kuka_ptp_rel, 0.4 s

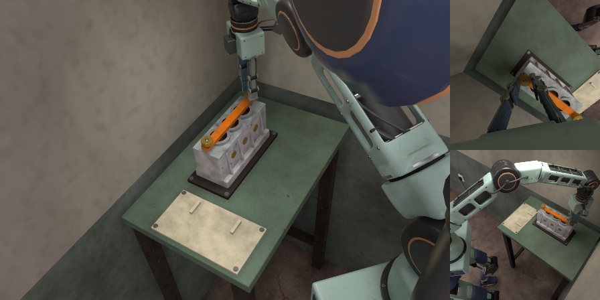R joints -17 56 -16 55 14 71 86, 675 107 971, 0 0 -100, -99 -13 0, 28. Torso joints 385. Base. Camera -188 311 1643, 70 -9 -71, -23 -97 -10

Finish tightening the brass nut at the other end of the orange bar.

PTP_REL {A1 -0.67, A2 0.40, A3 -1.58, A4 -0.39, A5 1.48, A6 0.35, A7 8.09}
GRIP(15.4)
